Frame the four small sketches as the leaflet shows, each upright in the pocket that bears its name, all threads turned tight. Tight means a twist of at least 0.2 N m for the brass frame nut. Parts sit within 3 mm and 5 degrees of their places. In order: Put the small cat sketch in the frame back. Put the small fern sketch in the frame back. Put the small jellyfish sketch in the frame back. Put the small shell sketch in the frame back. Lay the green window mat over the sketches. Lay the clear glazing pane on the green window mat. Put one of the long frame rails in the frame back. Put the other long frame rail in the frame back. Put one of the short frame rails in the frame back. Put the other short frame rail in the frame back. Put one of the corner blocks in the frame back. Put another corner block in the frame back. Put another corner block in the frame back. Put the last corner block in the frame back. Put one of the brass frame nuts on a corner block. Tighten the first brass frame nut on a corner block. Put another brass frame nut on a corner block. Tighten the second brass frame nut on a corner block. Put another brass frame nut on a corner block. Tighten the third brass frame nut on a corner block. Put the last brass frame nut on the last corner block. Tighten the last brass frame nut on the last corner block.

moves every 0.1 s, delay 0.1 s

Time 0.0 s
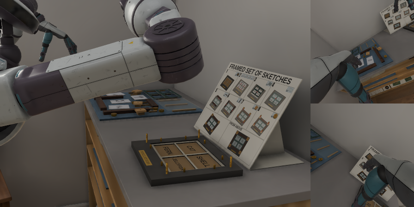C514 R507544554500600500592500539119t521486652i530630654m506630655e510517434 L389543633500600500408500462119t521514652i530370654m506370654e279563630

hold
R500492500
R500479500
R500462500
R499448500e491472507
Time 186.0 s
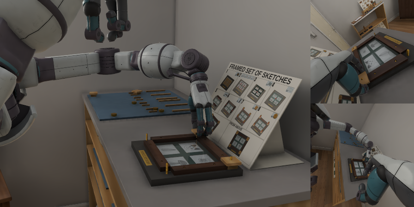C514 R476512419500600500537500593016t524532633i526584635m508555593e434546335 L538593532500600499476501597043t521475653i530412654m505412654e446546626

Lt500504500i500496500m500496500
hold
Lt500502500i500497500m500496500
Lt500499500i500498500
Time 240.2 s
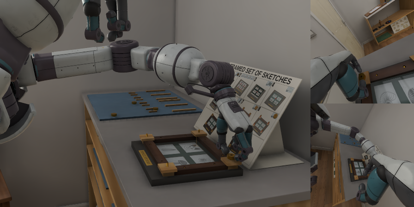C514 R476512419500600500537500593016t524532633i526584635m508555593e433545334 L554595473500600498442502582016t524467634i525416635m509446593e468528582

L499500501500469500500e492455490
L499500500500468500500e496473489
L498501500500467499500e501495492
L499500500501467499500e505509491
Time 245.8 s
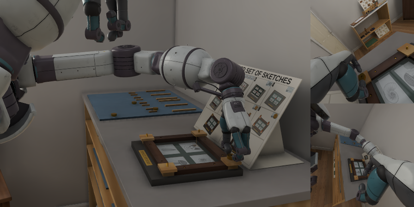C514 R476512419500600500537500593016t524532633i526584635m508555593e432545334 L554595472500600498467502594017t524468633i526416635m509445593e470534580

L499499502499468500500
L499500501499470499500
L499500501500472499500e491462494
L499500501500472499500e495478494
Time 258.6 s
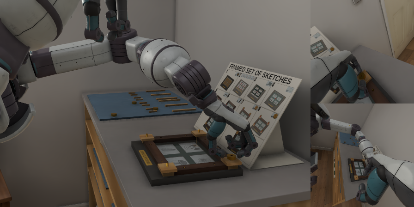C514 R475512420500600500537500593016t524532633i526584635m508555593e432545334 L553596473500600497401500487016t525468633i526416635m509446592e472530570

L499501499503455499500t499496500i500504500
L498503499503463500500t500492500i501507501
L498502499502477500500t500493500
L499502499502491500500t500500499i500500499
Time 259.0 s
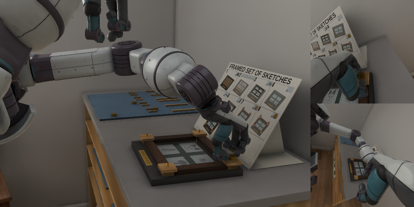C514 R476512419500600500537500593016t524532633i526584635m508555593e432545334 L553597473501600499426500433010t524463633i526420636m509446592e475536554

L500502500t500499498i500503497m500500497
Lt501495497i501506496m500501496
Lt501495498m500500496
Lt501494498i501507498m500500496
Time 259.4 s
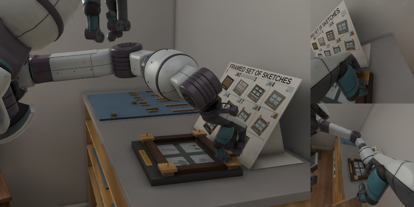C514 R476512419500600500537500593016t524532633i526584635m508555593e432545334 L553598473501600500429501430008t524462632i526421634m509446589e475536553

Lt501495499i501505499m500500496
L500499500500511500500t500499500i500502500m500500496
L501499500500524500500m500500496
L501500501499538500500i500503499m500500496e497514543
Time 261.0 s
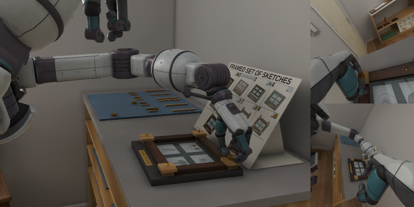C514 R476512420500600500537500593016t524532633i526584635m508555593e432545334 L554597473501600498456502590008t524462633i526422635m509444579e471548581

L500501498500537501500e508517465
L500501498500540501500
L500500497501543500500
L499501497501540501500e507488435
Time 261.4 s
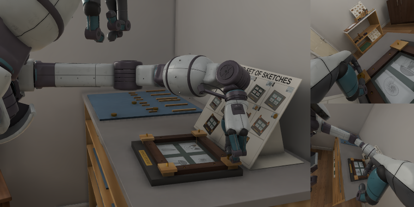C514 R476512420500600500537500593016t524532633i526584635m508555593e432545334 L555597472500600496512503599008t524462633i526422635m509444579e474554563

L499501498501534501500t501494498i501505498
L499499498502521500500t500497499i500502499
Lt499500500i500499500
Lt499500500
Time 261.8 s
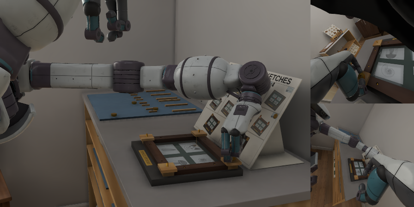C514 R476512419500600500537500593016t524532633i526584635m508555593e432545334 L555597471500600496551504586010t524463633i526423635m509444579e476550546

Li500498500
Lt500500499
Lt500502500i499497500
L500500500t500504500i499496500
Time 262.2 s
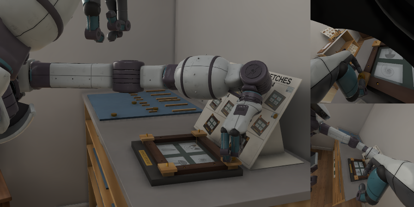C514 R476512419500600500537500593016t524532633i526584635m508555593e432545334 L555597471500600497551503586012t524464633i526421635m509444579e476550545

Lt500504500
hold
L500500500500499500500t501500500i500499500m500501506
L500499501500488500500t500499500m500500507e501501525
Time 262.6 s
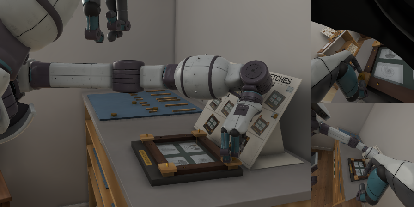C514 R476512419500600500537500593016t524532633i526584635m508555593e432545334 L555597471499600498550502586018t524468633i526417635m509444579e476550545

L501498502500475500500m500500507
L501497504500464500500m500500507e495496564
L500496503499458500500m500501506e492486565
L499497502498458500500m500501505e490480557
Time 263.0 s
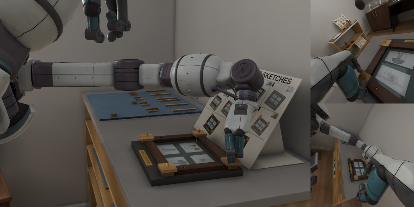C514 R476512420500600500537500593016t524532633i526584635m508555593e432545334 L555596472499600499512501599017t524467633i526416635m509445589e474547568

L498498501498461499500
L498499501498463499500
L499499502499465499500m500500501e489462524
L499500502499468499500
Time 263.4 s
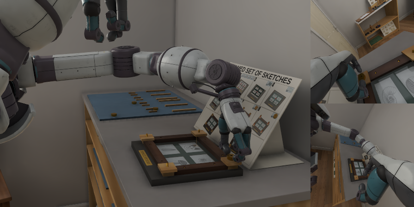C514 R476512419500600500537500593016t524532633i526584635m508555593e432545334 L554595472500600498456501590016t524467633i526416635m509446592e470534581

L499500501499469499500e491451500
L499499501499469499500
L499498501500470499500e495469491
L499500500500470499500e500492493
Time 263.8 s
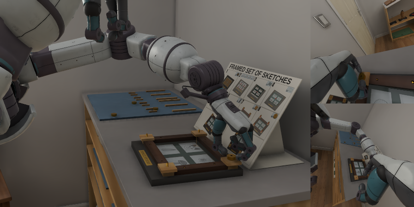C514 R476512419500600500537500593016t524532633i526584635m508555593e432545334 L554595473500600498421501561016t524467633i526416635m509446593e466517580

L499501500500469499500e504508494
L499502500501465500500e508520490
L499501500501457500500e512534482
L498500499502451499500e515539469
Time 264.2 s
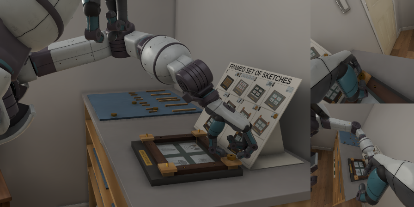C514 R476512420500600500537500593016t524532633i526584635m508555593e433545334 L553596473500600498401500515016t524467633i526416635m509446593e470525576

L498501499502449499500e514531457
L499501498502452499500t500497500i500502500e511519450
L498503498502459500500t500494500i500506500e509521452
L498503499503470500500t500491500i501509500
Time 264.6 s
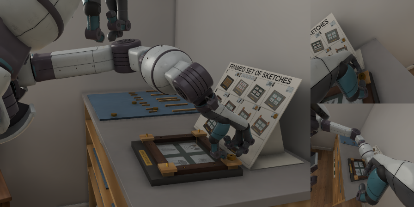C514 R476512419500600500537500593016t524532633i526584635m508555593e432545334 L553596473501600498415500447014t524466633i526417635m509446593e474537559

L499503500503484500500t500501500i500500499
L499503500t500501499i500501499m500500498
Lt501497498i501504498m500501496
Lt501496498i501504498
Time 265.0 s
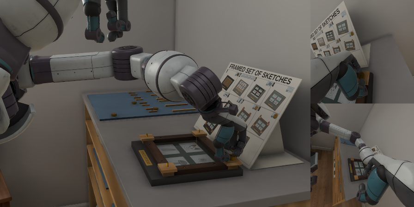C514 R476512419500600500537500593016t524532633i526584635m508555593e432545334 L553597473501600500428501431011t524464633i526420635m509446592e475539554

L500500500500500500500t500498499i500503499m500500496
Lt500498500m500500496
L500499500500505500500m500500496
L501499500500518500500m500500496
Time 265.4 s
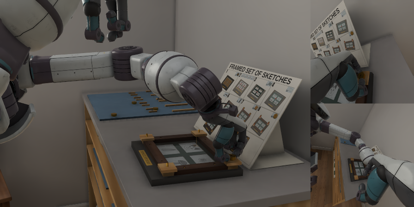C514 R476512419500600500537500593016t524532633i526584635m508555593e432545334 L553598473501600500428501431009t524463632i526420634m509446586e475539555

L501500500500532500500m500500496
L501500500500543500500t501497499i501504499m500500496e493499548
L501500501499550500500t501496499i501505499m500499497
L501499501498551500500m500499498e491509548
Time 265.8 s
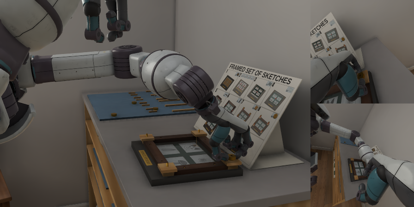C514 R476512419500600500537500593016t524532633i526584635m508555593e432545334 L553597473501600501403501476008t524462633i526421635m509446581e473539572

L502500500498548500500t500495498i501506498m500499498e490499539
L502500500498543500500m500499498e491484527
L501499500498539500500t500494497i501506497e493482518
L501500500498536501500e495491512
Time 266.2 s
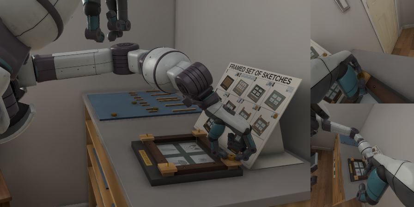C514 R476512420500600500537500593016t524532633i526584635m508555593e432545334 L554597473502600500409501542008t524461632i526422635m509445579e469534583

L502499500498534501500t500493498i501508497
L501499499498533501500t501493498
L501500499499533501500e504532495
L501500498499533501500
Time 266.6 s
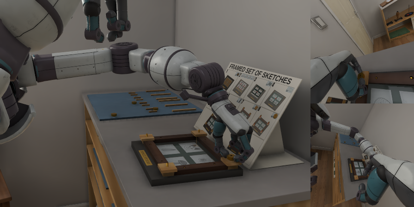C514 R476512419500600500537500593016t524532633i526584635m508555593e432545334 L554597473501600498441502581008t524461633i526422635m509444578e470543584

L501500498499534501500
L501500498500536501500
L500500498500539501500e510515456
L500500498500542501500
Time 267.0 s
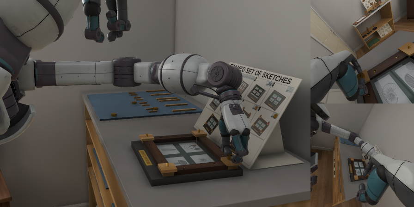C514 R476512420500600500537500593016t524532633i526584635m508555593e432545334 L555597472501600497490503599008t525462633i526423635m509444578e473553572

L499500497501542501500e509493435
L499500497501537501500e507483433
L499499498502527501500t500496499i501504499
L499499499502514501500t500499500i500501500
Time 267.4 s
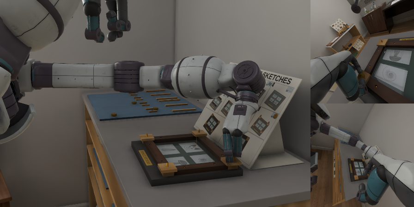C514 R476512419500600500537500593016t524532633i526584635m508555593e432545334 L555597472500600496545504589008t525462633i526423635m509444578e476550548

Lt500501500i500499500
hold
Lt500501500i500499500
L500500499i500499500
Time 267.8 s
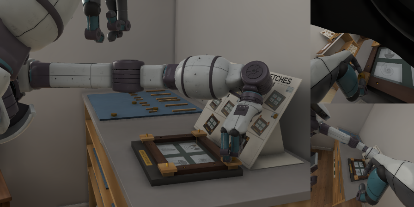C514 R476512420500600500537500593016t524532633i526584635m508555593e432545334 L555597472499600497552503586011t525464633i526421635m509444578e476549544

Lt500504500i499495500
Lt499505500m500501506
Lt499505500m500500507
Lt499501500m500500507
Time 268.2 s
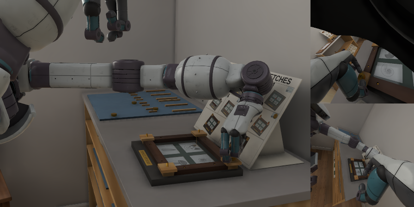C514 R476512419500600500537500593016t524532633i526584635m508555593e432545334 L554597471499600498552503586017t525468633i525417635m509445582e476549543

L500499500500494500500m500500507
L500498501500482500500m500500507
L500497502500470499500t500499500m500501505e498502559
L500496503499461499500m500500503e494494568
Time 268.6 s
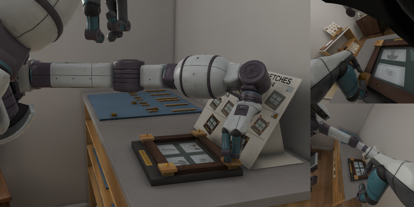C514 R476512419500600500537500593016t524532633i526584635m508555593e432545334 L555596471499600499536502593018t524468633i525416635m509445591e475550557

L500496503498457500500e490483565
L499498503498458500500e489476554
L499500502499461499500
L499500501499464499500
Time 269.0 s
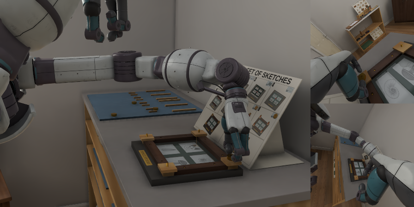C514 R476512420500600500537500593016t524532633i526584635m508555593e432545334 L554595472499600499476501597017t524468634i525416635m509445593e471540578

L499500501498467499500e490459517
L498500501498468499500
L498500501499469499500
L498500501500470499500e494466493
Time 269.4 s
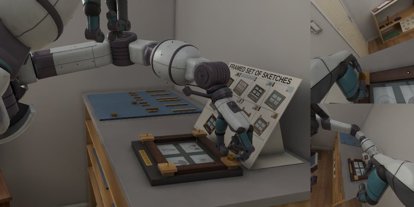C514 R476512420500600500537500593016t524532633i526584635m508555593e432545334 L554595473500600498433502574017t524468634i525416635m509445593e467521581

L499500501500470499500e498485494
L499501501500470500500e502503496
L499501501501467500500e506517494
Re501501500 L499501500501460499500e511531486
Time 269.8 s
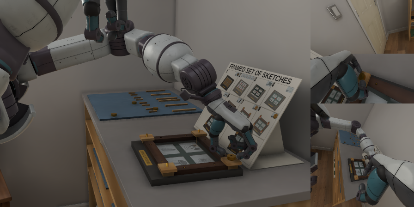C514 R476512419500600500537500593016t524532633i526584635m508555593e432545334 L553596473500600498407501537017t524468634i525416635m509445593e468521579

L499501499501454499500e514541477
L499501499501452499500e514530463
L498503498502452500500t500498500i500502500e512527455
L498502498503458500500t500495500i501506500
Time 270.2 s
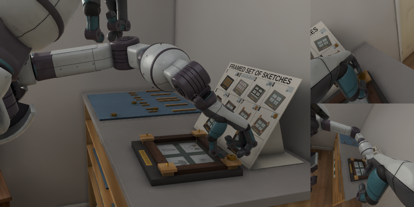C514 R476512420500600500537500593016t524532633i526584635m508555593e433545334 L553596473501600498404500472017t524468634i525416635m509445593e473535567

L498504499503468500500t500491500
L499502500502482500500t500491500i501505500
L499503500t500502499i500501499
Lt501501498i501505497m500500497
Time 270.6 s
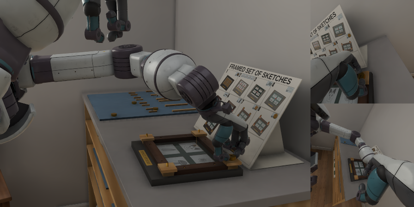C514 R476512419500600500537500593016t524532633i526584635m508555593e432545334 L553597473501600499422500437009t523462634i526420636m509445593e475538557

Lt501497497i501508496m500501496
Lt501495497
Lt501493498i501508498m500500496
L499500499500503500500m500500496
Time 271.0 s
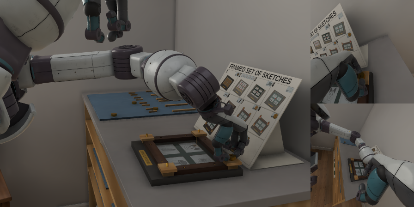C514 R476512419500600500537500593016t524532633i526584635m508555593e432545334 L553597473500600500422500437009t524463632i526422634m509446589e475538557

L500500499500516499500m500500496
L501500500500530499500m500500496
L501500500500543500500m500500496e493501545
L501501500500551501500
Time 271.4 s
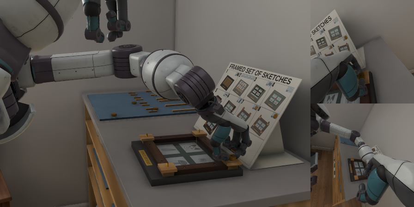C514 R476512419500600500537500593016t524532633i526584635m508555593e432545334 L553597473501600500407501464009t524462632i526422635m509446583e473538569

L501501499499552500500m500500497e490507546
L501501499498550500500e490489535
L501500499498544500500m500499498e491477523
L501499500498537500500t500494498i501509497e495486513
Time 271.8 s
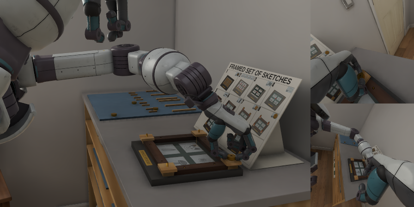C514 R476512420500600500537500593016t524532633i526584635m508555593e432545334 L554597473501600500407501537008t525462632i526422635m509446580e469534582

L501500500498533501500e498502508
L502500500498532501500
L502500500499532501500
L501500500499532501500
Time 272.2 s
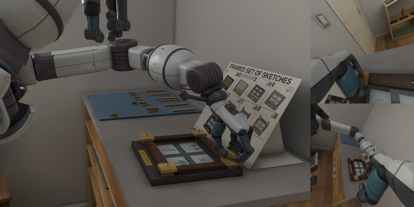C514 R476512419500600500537500593016t524532633i526584635m508555593e432545334 L554597472501600498436502577008t524462632i526423635m509445579e469540584

L501500499499533501500
L501501499500535501500e508526473
L501501499500538501500
L501500499500539501500e509510455
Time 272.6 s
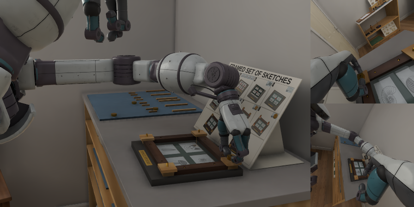C514 R476512420500600500537500593016t524532633i526584635m508555593e432545334 L554597472501600498482502598008t525462633i526423636m509445579e472552574

L500501498500537501500e509494451
L500500498501532501500t500495498i501506497
L500499499501519501500t499498500i500502500
Lt499500500i500499500
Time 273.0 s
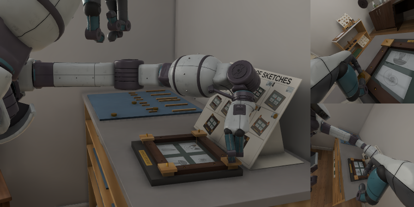C514 R476512419500600500537500593016t524532633i526584635m508555593e433545334 L555597472500600496531503595009t526463633i526423635m509445579e475551557

Lt499500500
L499500500t499501499i500499499
hold
Lt500504500i500497500
